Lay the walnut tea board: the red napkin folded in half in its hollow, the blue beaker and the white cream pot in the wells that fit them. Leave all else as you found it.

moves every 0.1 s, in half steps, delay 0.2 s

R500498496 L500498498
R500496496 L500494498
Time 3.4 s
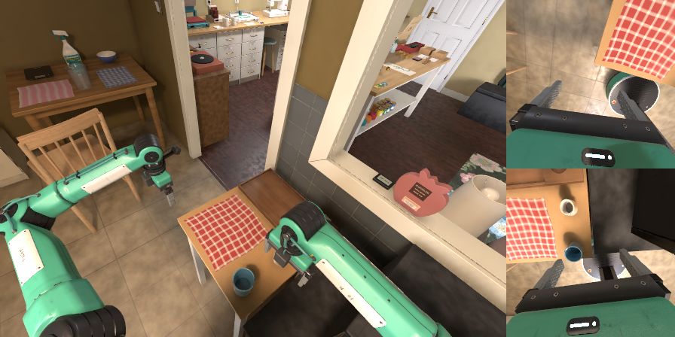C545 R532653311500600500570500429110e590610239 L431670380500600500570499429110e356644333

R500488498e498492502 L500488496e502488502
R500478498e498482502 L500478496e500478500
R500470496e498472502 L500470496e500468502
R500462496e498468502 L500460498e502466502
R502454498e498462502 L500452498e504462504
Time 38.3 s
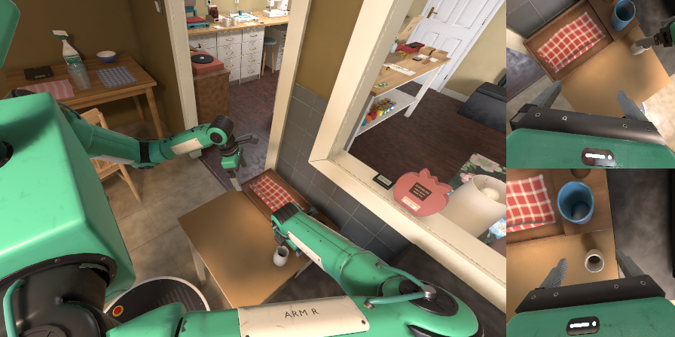C545 R544687344520597516562500422094e558580263 L502658395534594496488500401110e406654414

hold
R498498498
hold
R498502498
R498520498
R498542500e496540504
R500556500e494560499
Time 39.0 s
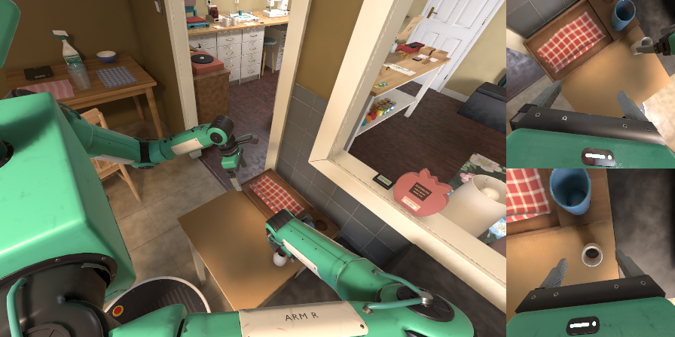C545 R541690342520597516562500422094e558583262 L502658395534594496488500401110e406654414

R500560498
R500554498
R498542498
R498522498
hold
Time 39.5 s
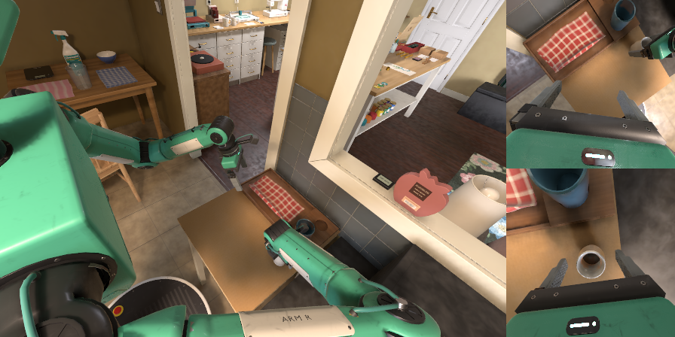C545 R542704342520597516562500422094e556595263 L502658395534594496488500401110e406654414

R498498500
hold
R498498500500500500460
R498498500500500500460
R500498498500500500460
R500498498500500500460
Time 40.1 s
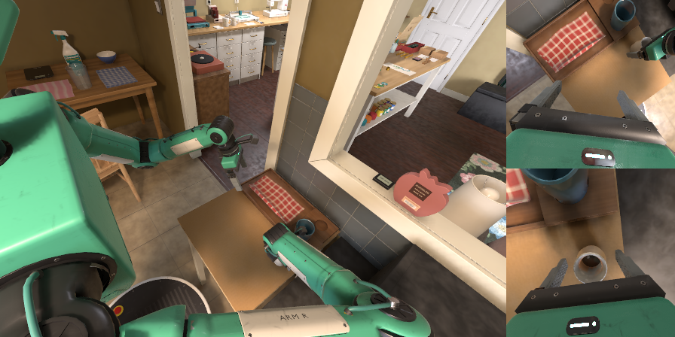C545 R542708342520597516562500422086e556597264 L502658395534594496488500401110e406654414

R498498498500500498490
R498498500500500498490
R498496500500500500490
R498482500
R498466498
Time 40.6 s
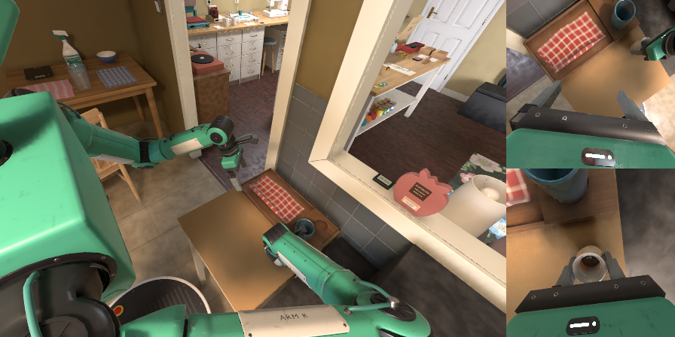C545 R542708342521597516562500422053e556597264 L502658395534594496488500401110e406654414

R498452498
R498446498
R498452500
R500466500
R498482500
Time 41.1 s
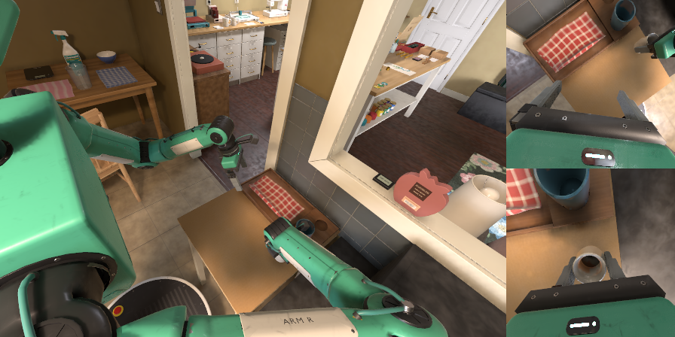C545 R542698342520597516562500422053e557592261 L502658395534594496488500401110e406654414

hold
hold
hold
R507480505
R517460512
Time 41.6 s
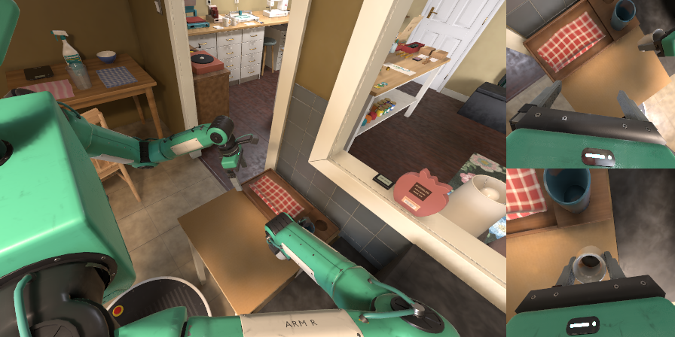C545 R542694342520597516562500422053e557589260 L502658395534594496488500401110e406654414

R531446523
R544442535
R560458548
R570480555e496490541
R575492558e495500545
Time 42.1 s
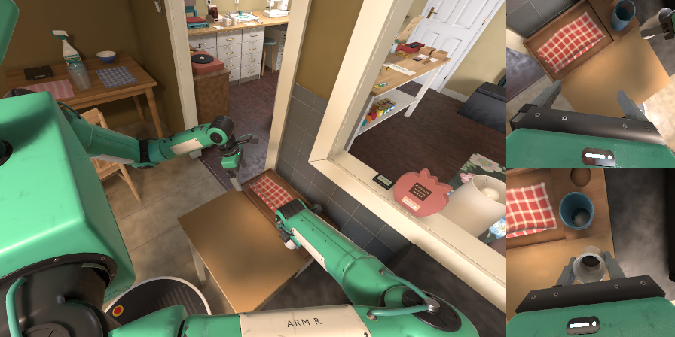C545 R550682348520597516562500422053e558583261 L502658395534594496488500401110e406654414

R575494558e493512545
R575496556e491518547
R575496556e488518556 Le500496498
R575498556e484528560
R573502556e479530563
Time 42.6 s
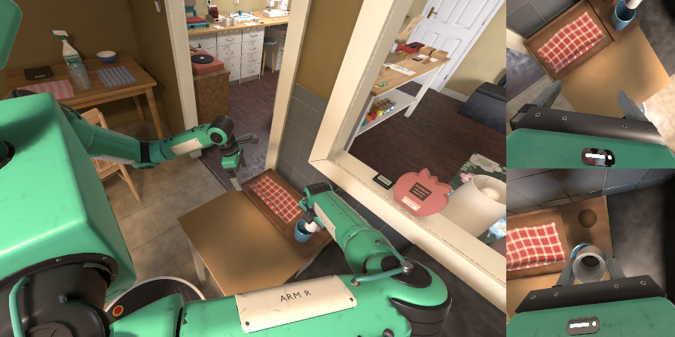C545 R572681365520597516562500422053e556583272 L502658395534594496488500401110e406654414

R557528544
R540550530
R520554514
R506540503
R498520498
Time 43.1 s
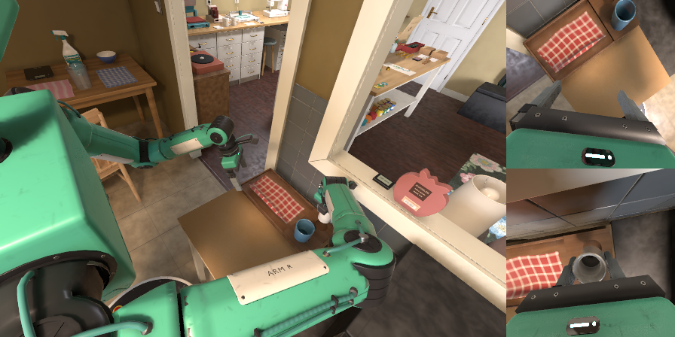C545 R588689377520597516562500422053e551593288 L502658395534594496488500401110e405654414

hold
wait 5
R498498496
hold
hold
hold
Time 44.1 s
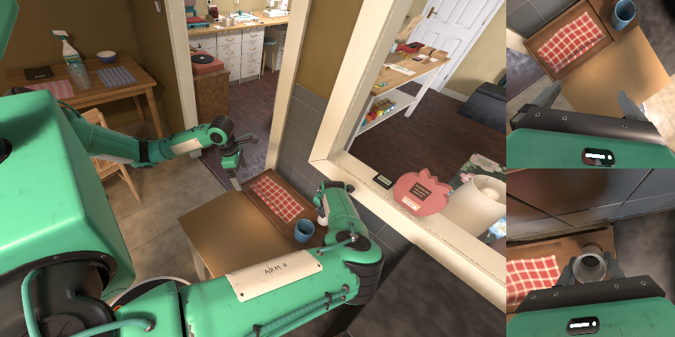C545 R588693377520597516562500422053e549597290 L502658395534594496488500401110e405654414

R500514498
R504530500
R504534500
R500530500
R498522498
R498516498
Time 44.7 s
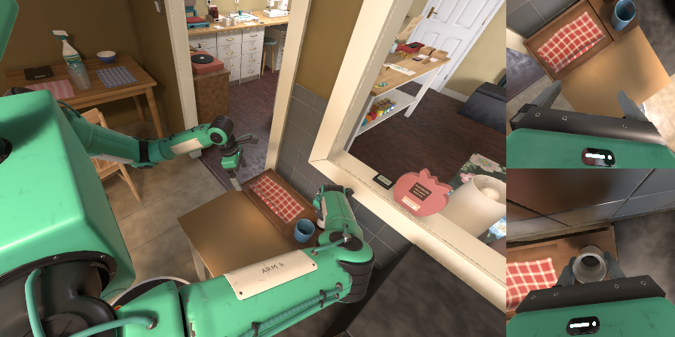C545 R589699377520597516562500422053e547601292 L502658395534594496488500401110e406654414

R498514498
R498514498
hold
hold
R498500496500500500522
